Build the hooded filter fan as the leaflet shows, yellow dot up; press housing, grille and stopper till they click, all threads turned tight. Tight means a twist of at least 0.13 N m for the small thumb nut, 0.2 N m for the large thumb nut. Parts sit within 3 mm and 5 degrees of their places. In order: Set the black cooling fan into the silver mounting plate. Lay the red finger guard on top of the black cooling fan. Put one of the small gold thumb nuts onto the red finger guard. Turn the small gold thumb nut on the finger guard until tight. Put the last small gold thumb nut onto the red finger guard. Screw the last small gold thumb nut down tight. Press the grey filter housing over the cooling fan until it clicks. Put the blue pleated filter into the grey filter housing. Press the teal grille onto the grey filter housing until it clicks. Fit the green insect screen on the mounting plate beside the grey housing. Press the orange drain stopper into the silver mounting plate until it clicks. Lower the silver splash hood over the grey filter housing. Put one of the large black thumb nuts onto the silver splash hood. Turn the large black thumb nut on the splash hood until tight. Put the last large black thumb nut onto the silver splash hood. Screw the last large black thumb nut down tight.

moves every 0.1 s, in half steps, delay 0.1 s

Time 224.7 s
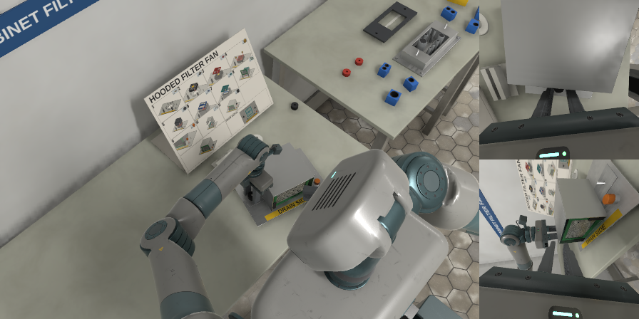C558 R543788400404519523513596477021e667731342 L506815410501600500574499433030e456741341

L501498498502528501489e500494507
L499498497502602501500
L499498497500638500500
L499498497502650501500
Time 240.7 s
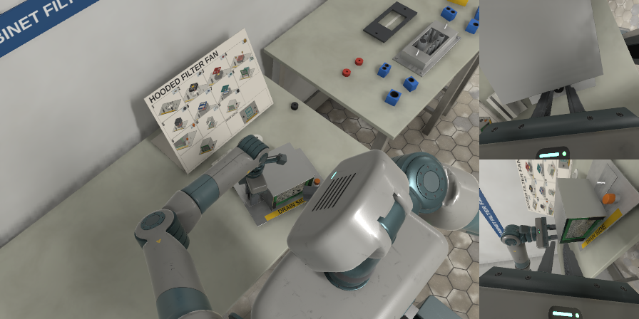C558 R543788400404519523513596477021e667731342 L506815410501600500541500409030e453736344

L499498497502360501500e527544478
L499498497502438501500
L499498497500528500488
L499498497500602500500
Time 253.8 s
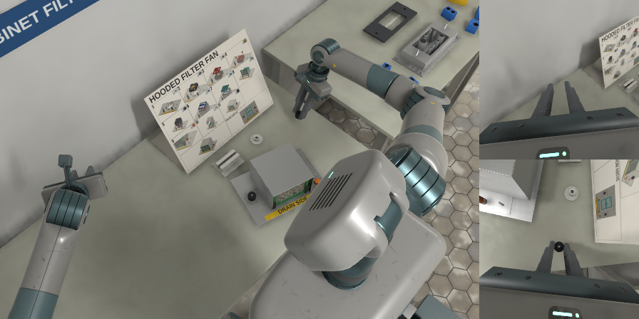C558 R548805481480597489448499585024e621728428 L397743393478567571596500529030e395729267

R509474331497506501500e588452461
R509476334497506501500
R510484337497506501500
R509498346
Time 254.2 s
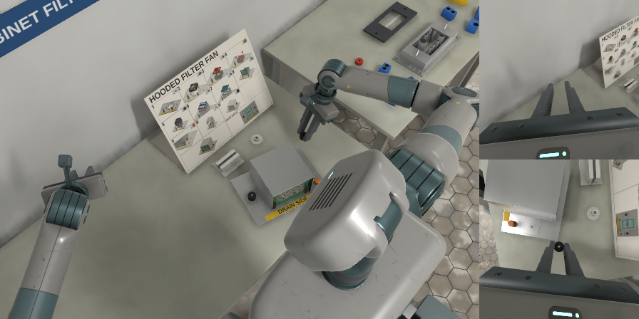C558 R550801456479597489450499587024e637720422 L397744393478567571596500529030e395729267

R506522379497504501500
R504542419
R502540457
hold
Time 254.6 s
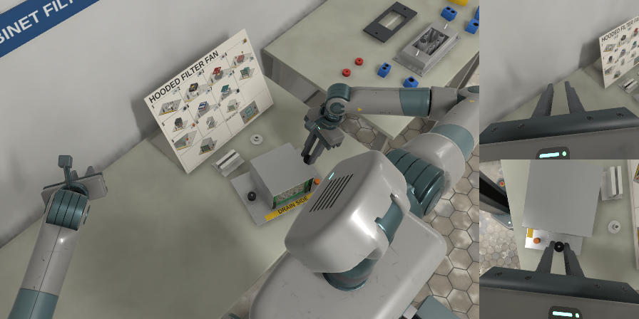C558 R551803436479597489452500588024e644716418 L397744392478567571596500529030e395729267

hold
hold
hold
hold
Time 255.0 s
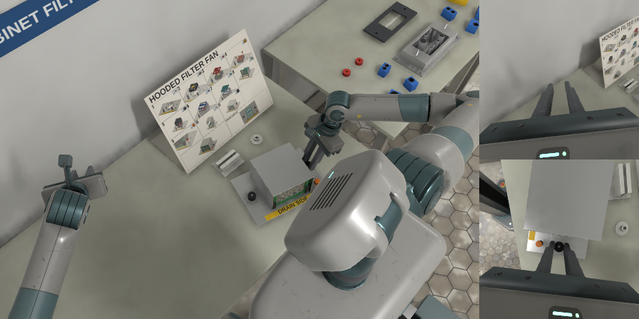C558 R551807434479597489453500588024e644718417 L397744393478567571596500529030e395729267

R501500498
R503506499
R503510499501500503500
R503512499
R502512497
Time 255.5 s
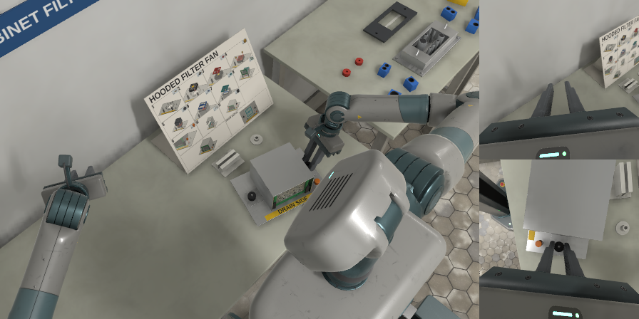C558 R551808434478597489453500588024e644719416 L397744393478567571596500529030e395729267

R502512497
R499512497
R499512497
R499514497
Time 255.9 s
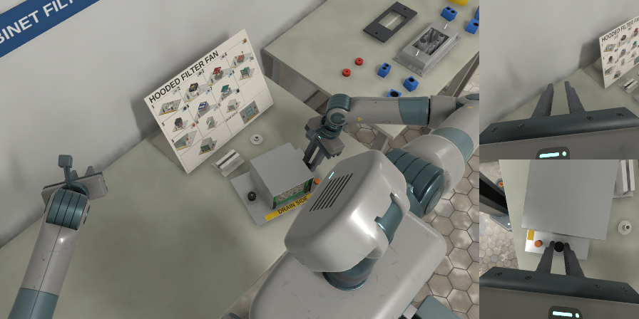C558 R552810434478597489453499588024e644720416 L397744393478567571596500529030e395729267

R501512498
R501512498
R501512498
R499512497
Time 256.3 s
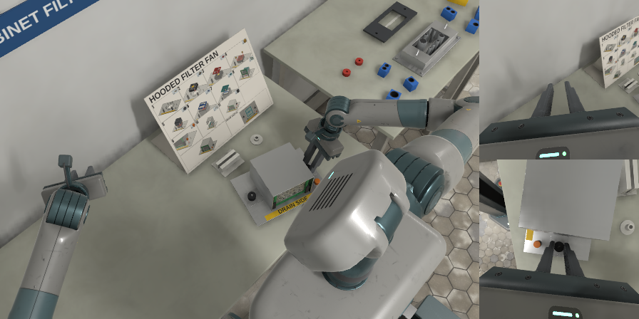C558 R552812434477597489453499588024e644722415 L397744393478567571596500529030e395729267

R501512498
R501498498
hold
hold
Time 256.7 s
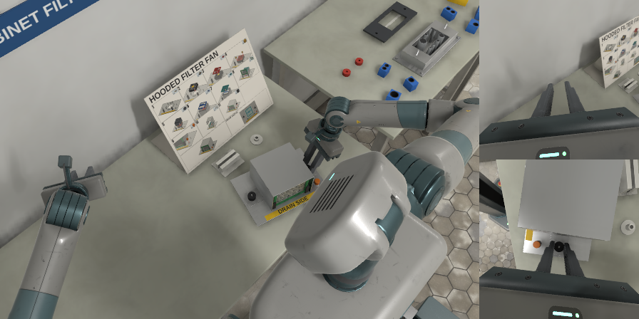C558 R552813434478597489453499588024e643722415 L397743392478567571596500529030e395729267

hold
hold
hold
R501498498500500500510
R501498498500500500506
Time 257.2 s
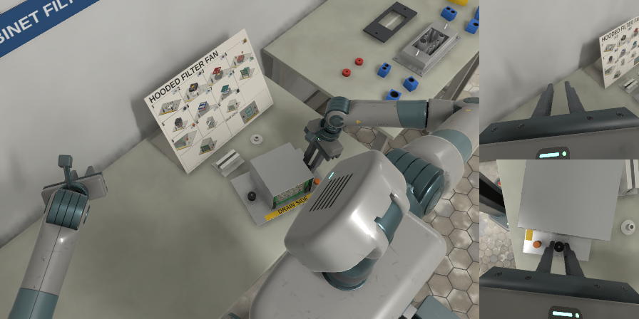C558 R552813434478597489453499588024e643722415 L397744393478567571596500529030e395729267

hold
hold
R500498496505498491500
R502502497512496475500
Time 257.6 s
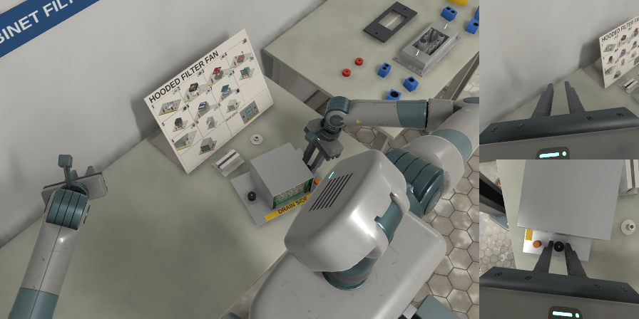C558 R552813434478597488453500588030e643722415 L397744393478567571596500529030e395729267

R502502497519484467500
R501502498521464468500
R500500500518444478500
R500498500511430485500
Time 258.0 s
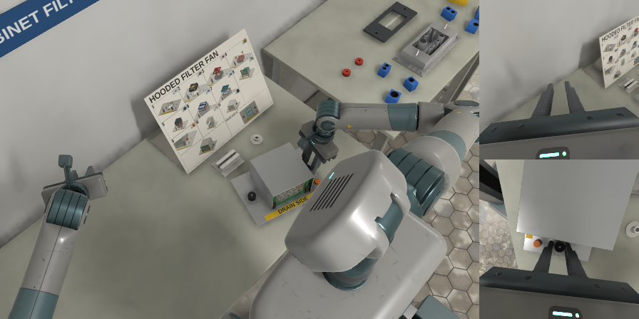C558 R552813434491599495446500584030e638727417 L397744393478567571596500529030e395729267

R501498498507422492500
R502498497506422494500
R502498497505428496500
R501498498504440498500
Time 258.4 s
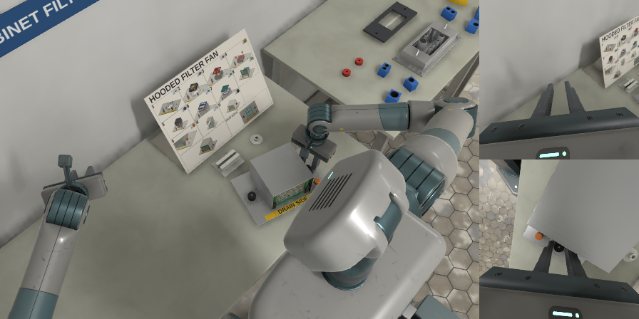C558 R552813434499600498421500562030e634727420 L397744393478567571596500529030e395729267

R501498498501456498500
hold
hold
hold
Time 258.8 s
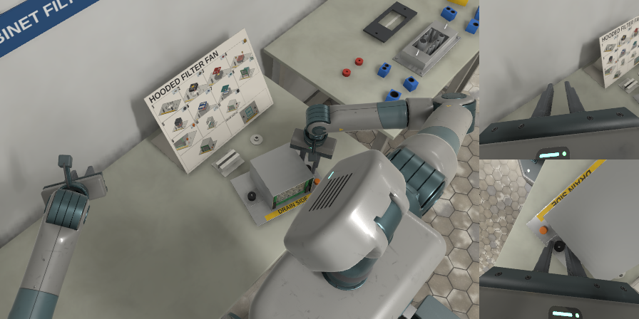C558 R552813434500600500405500533030e634725422 L397744393478567571596500529030e395729267

hold
hold
hold
R499498497500544500489
R499498497501588498500e498534480
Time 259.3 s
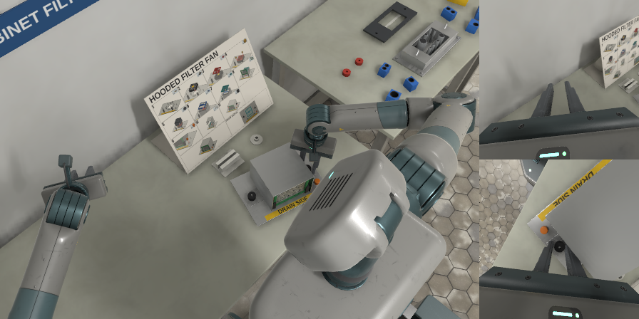C558 R552814434500600500405500532030e634725422 L397744393478567571596500529030e395729267

R499498497501626498500
R501498498503642499500
R501498498502646501500
R501498498502648501494e496560456
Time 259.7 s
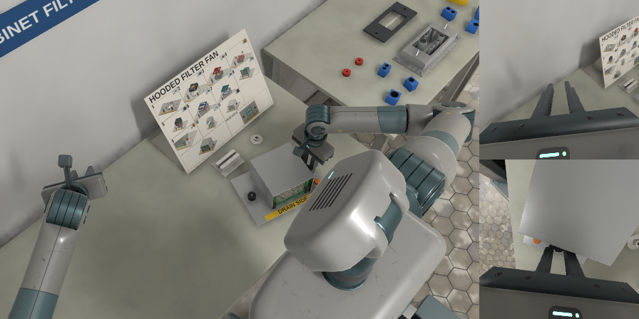C558 R552814434501600500443500582024e634730418 L397744393478567571596500529030e395729267

R501498498502648501500
R501498498502634501500
R501498498502558501500
R501498498500470500510
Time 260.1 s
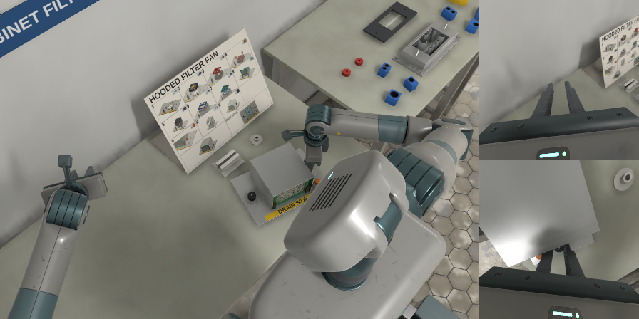C558 R552814434500600500507500600024e633739412 L397744393478567571596500529030e395729267

R501498498500398500505
R501498498500362500500e501448542
R501498498500350500500
R499498497500346500500
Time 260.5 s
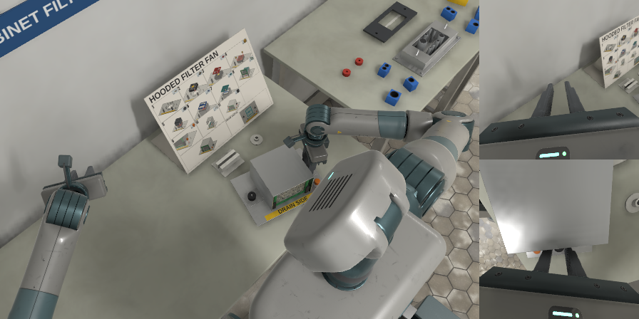C558 R552814434501600500478500598029e634735415 L397744393478567571596500529030e395729267

R500498496500346500500
R502498497500360500500
R502498497500438500500
R501498498500528500490e500512493
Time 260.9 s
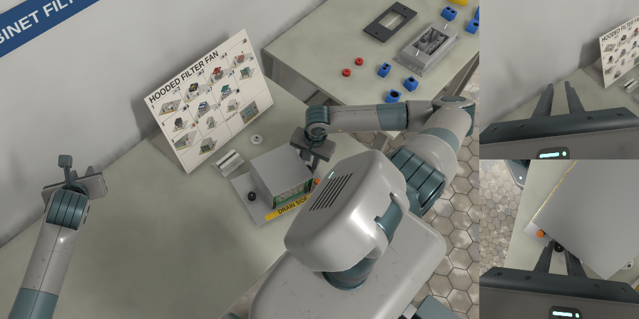C558 R552814434501600500410500544029e633727421 L397744393478567571596500529030e395729267

R502498497500602500500
R501498498500638500500
R501498498500650500500
R501498498502654501494e496560456
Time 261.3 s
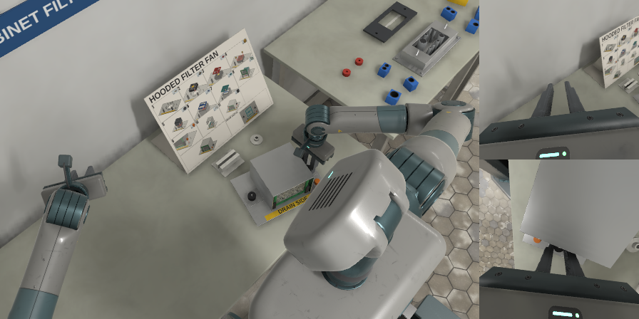C558 R552814434501600500439501579025e634730419 L397744393478567571596500529030e395729267

R499498497502656501500
R501498498502640501500
R501498498502562501500
R501498498502472501510
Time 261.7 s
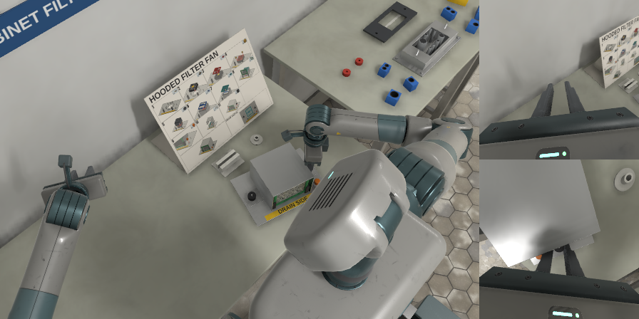C558 R552814434501600500514500599025e633739412 L397744393478567571596500529030e395729267

R501498498500398500505e501462533
R501498498500362500500
R499498497500350500500
R499498497500346500500
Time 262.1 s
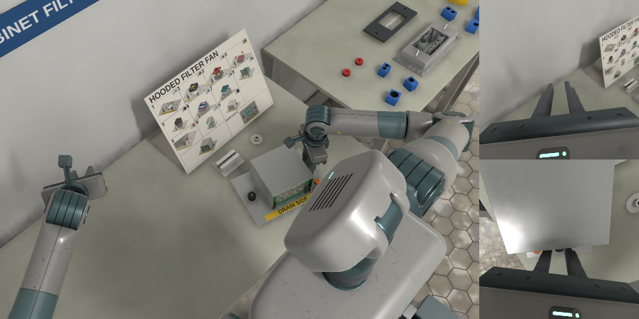C558 R552814434501600500468500595030e634735415 L397744393478567571596500529030e395729267

R500498496500346500500
R502498497500360500500
R501498498500438500500
R501498498499528502490e498514492
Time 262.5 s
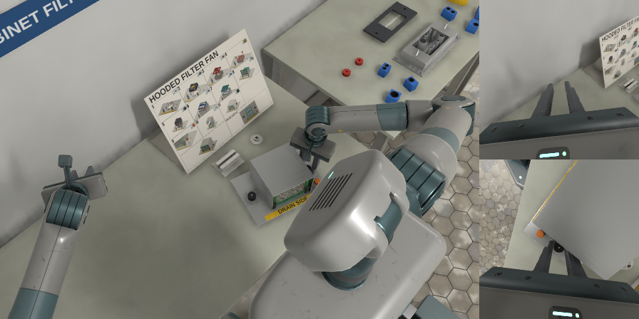C558 R552814434501600501410500543030e633727421 L397744393478567571596500529030e395729267

R501498498499602502500
R501498498500638500500
R501498498500652500500
R501498498500654500495e495558458
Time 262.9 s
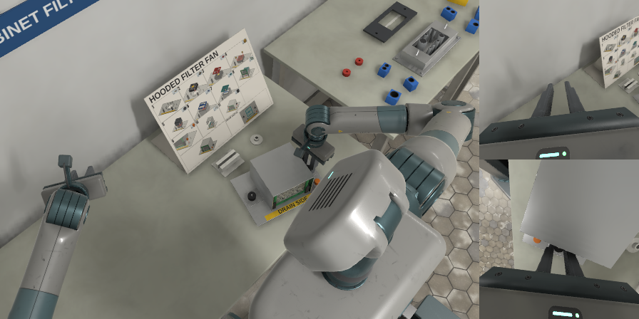C558 R552814434501600500439500579023e634730419 L397744393478567571596500529030e395729267

R501498498502656501500
R501498498502640501500
R501498498500564500500
R501498498500476500510
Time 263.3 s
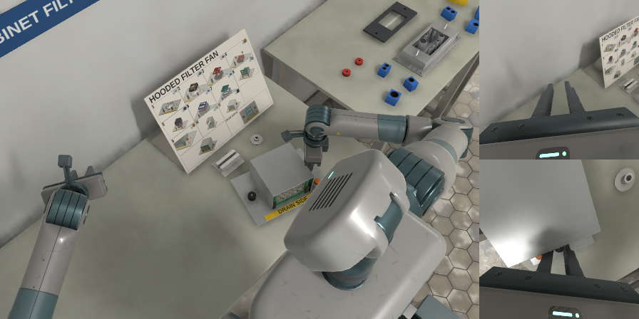C558 R552814434501600500506500600023e633738412 L397744393478567571596500529030e395728267

R501498498500404500507e501464533
R501498498500368500500
R501498498500356500500
R499496497499352502500
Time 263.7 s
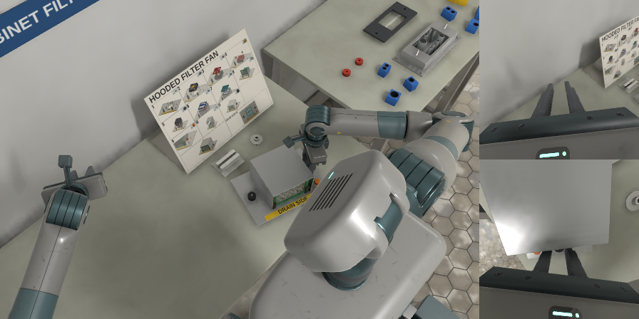C558 R552814434501600500471500596030e634735415 L397744393478567571596500529030e395729267

R500498496499352502500
R502498497500360500500
R502498497500396500500
hold
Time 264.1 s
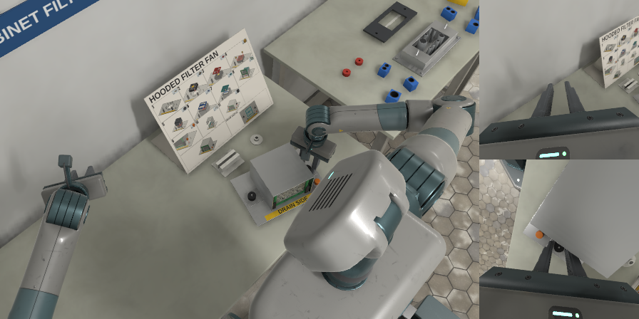C558 R552814434500600501412500547030e634727421 L397744393478567571596500529030e395729267

hold
hold
R499498497500498500500
hold
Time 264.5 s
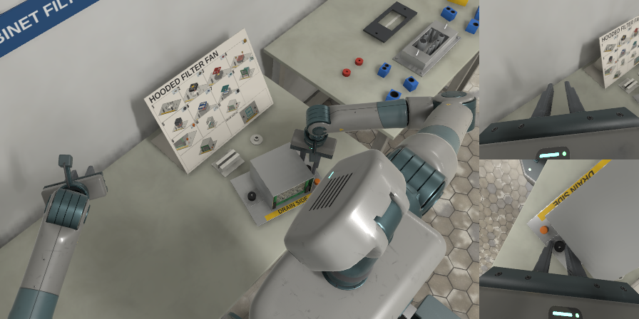C558 R552814434500600500405500531030e633725422 L397744393478567571596500529030e395729267

R499498497
R499498497500506500489
R499498497500544500500e495522488
R499498497501588498500
R499498497501624498500
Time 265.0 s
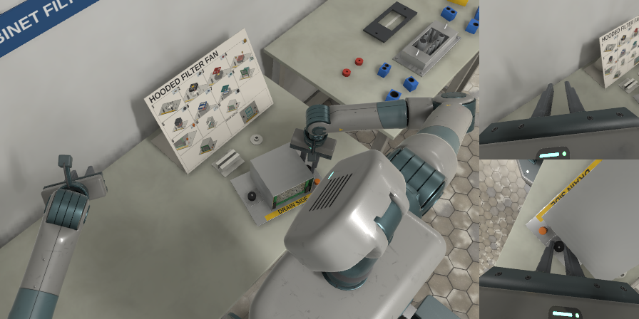C558 R552814434500600500409500541024e633725422 L397744393478567571596500529030e395729267

R499498497500640500494
R499498497500648500500
R499498497502650501500e496556459
R499498497502650501500
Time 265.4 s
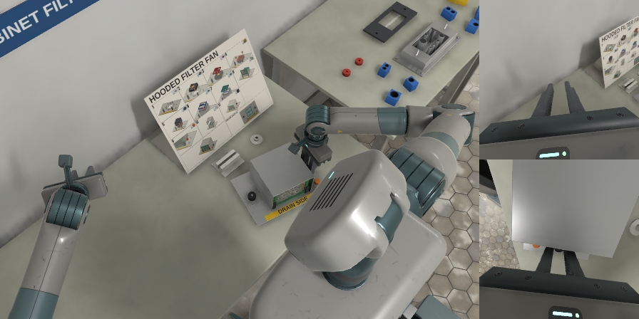C558 R552814434501600500459500591024e634731418 L397744393478567571596500529030e395729267

R499498497502634501500
R499498497500558500500
R499498497500470500510e499492509
R499498497500398500506
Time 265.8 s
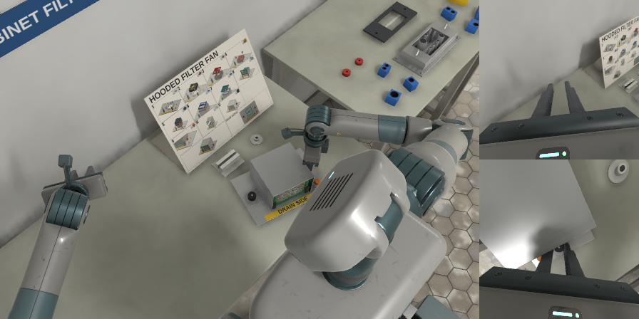C558 R552814434501600500517500599027e633739412 L397744393478567571596500529030e395729267

R501498498500364500500
R503498499500350500500
R501496498500346500500
R501496498500346500500e497458533
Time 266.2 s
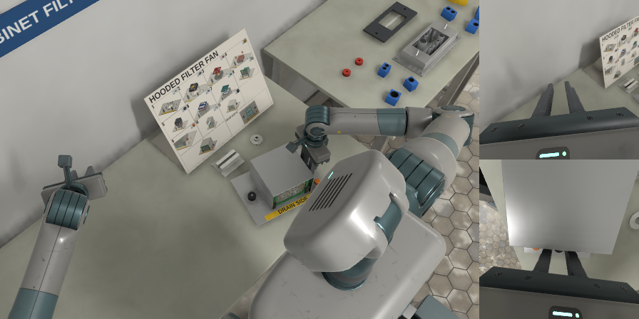C558 R552814434501600500449500586030e633732417 L397744393478567571596500529030e395729267

R501496498500360500500
R501498498500438500500
R501498498499528502489
R500498496499602502500
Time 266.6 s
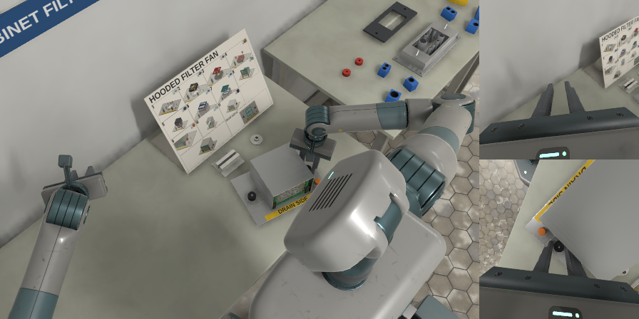C558 R552814434501600501409500541027e633726422 L397744393478567571596500529030e395729267

R499498497500638500500
R499498497500650500500e499554462
R499498497500654500493
R499498497502656501504
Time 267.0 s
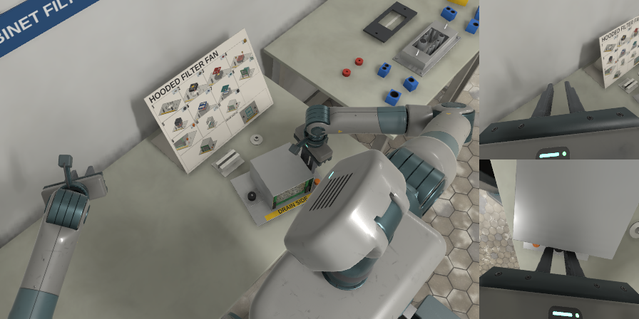C558 R552814434501600500456500590025e634731418 L397744393478567571596500529030e395729267

R499498497502642501500
R499498497502564501500
R499498497500472500510e498492508
R499498497500398500505
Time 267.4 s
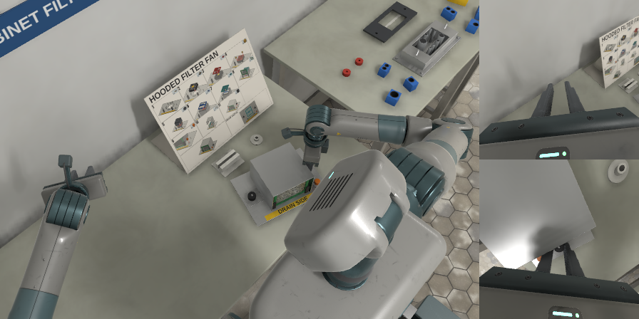C558 R552814434501600500517500598034e633739412 L397744393478567571596500529030e395729267

R501498498500362500500
R503498499500350500500
R501498498500346500500
R501498498500344500500e494460534
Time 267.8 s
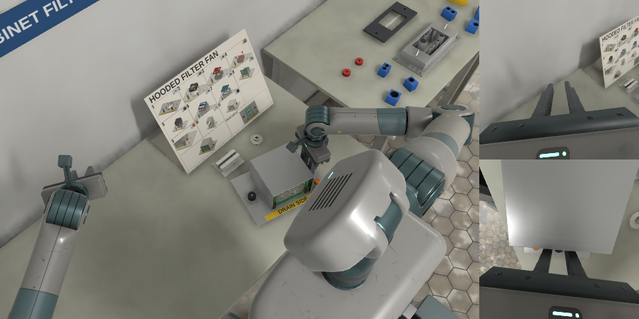C558 R552814434501600500449500586030e634732417 L397744393478567571596500529030e395729267

R501498498500360500500
R502498497500438500500
R502498497500528500489
R499498497500602500500
